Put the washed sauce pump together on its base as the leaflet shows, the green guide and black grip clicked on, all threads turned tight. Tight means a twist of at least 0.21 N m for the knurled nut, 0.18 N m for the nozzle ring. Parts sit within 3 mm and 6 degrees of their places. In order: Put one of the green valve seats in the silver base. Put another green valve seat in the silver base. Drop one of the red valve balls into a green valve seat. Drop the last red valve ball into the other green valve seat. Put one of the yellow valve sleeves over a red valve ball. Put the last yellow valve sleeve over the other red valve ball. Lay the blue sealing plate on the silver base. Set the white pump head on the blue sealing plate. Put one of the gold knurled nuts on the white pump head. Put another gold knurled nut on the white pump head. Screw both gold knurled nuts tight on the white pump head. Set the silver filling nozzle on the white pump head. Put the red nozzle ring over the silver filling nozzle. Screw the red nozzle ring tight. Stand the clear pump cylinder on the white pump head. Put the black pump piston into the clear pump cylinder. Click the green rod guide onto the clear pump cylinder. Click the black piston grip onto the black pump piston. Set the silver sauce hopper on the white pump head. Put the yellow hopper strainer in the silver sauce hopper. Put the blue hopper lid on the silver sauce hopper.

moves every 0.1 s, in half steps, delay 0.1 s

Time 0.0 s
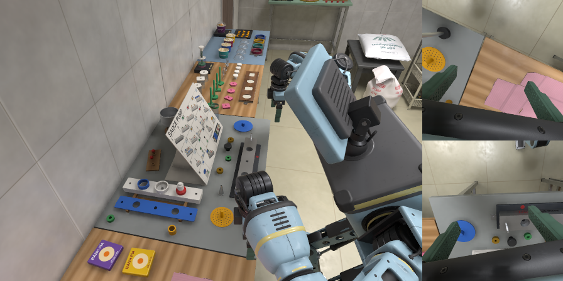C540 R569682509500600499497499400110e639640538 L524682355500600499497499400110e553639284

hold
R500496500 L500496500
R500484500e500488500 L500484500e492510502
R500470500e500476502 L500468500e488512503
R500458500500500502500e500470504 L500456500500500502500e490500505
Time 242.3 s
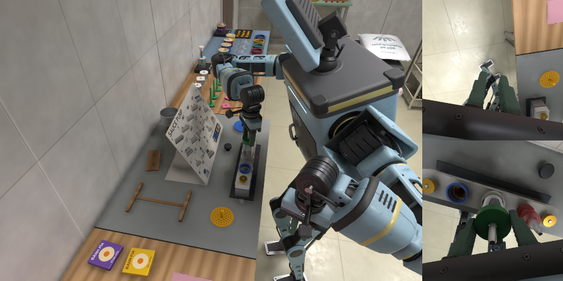C540 R536689469501600499470502595052e510637542 L554664346500600500418500557020e617633307

hold
R502498500
hold
hold
hold
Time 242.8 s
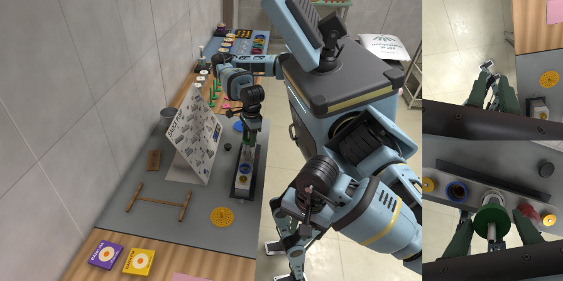C540 R536689469501600498470502595063e510637542 L554664346500600500418500557020e617633307

R500470500
R500438502
R495418510
R487420523502500500490
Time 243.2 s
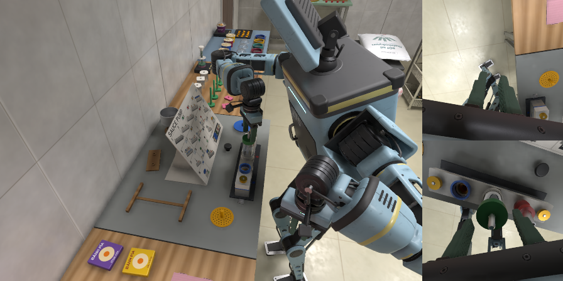C540 R536680469501600498470502595063e510633542 L554664346500600500418500557020e617633307

R469446552
R455480577
R448506591e561506606
R447520589e566510598
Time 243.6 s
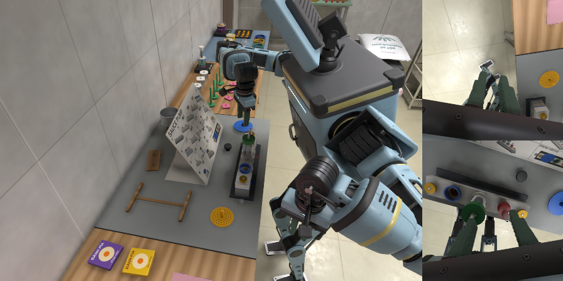C540 R529671481501600499470502595053e515627555 L554664346500600500418500557020e617633307

R451536581
R454554573502500502500
R463576556
R474590540
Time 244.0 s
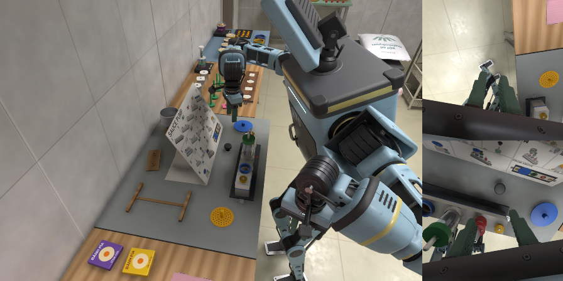C540 R518680498501600499470501595053e529631573 L554664346500600500418500557020e617633307

R485598523
R493600508
R496600502e504536496
R498594500500500502500e502532494
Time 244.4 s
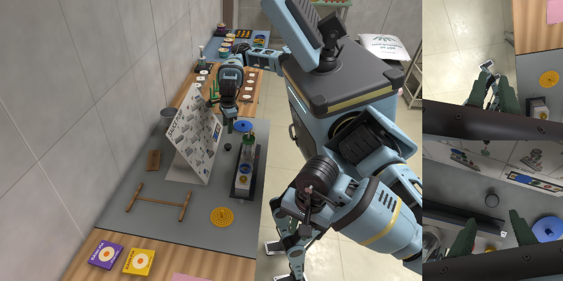C540 R516701503501600499470501595053e535640578 L554664346500600500418500557020e617633307

R500572498
R500548498
R500526500
hold
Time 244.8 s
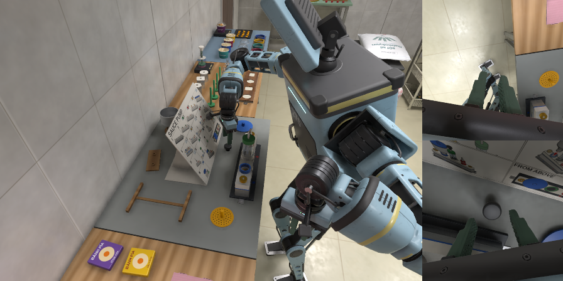C540 R516716503500600500470500595053e535646576 L554664346500600500418500557020e617633307

R500500500
hold
R500504498
R504528498
R508552500
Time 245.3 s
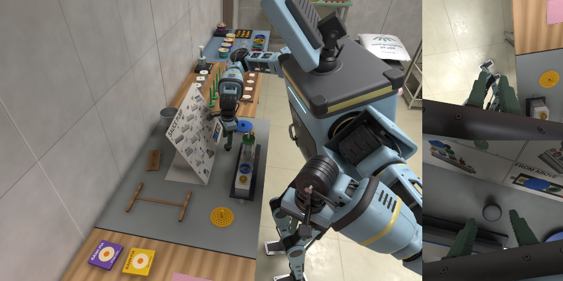C540 R516718502500600500470500595053e535647576 L554664346500600500418500557020e617633307

R506558500
R502548500
R500528500
hold
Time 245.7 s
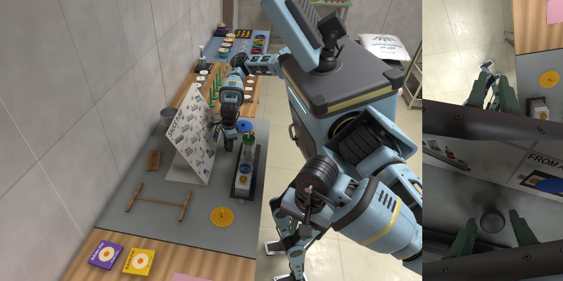C540 R517728503500600500470500595053e535651575 L554664346500600500418500557020e617633307

hold
R500500500500500500475
hold
hold
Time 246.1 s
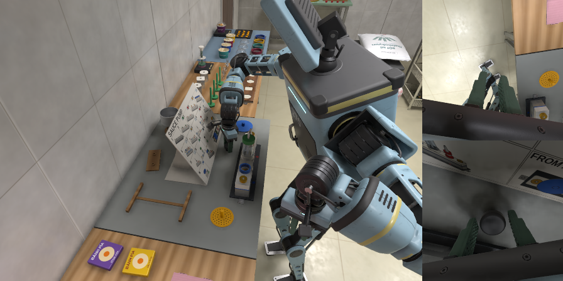C540 R517728502500600500470500595042e535652575 L554664346500600500418500557020e617633307

hold
hold
hold
R500468500500500500490
R500436500
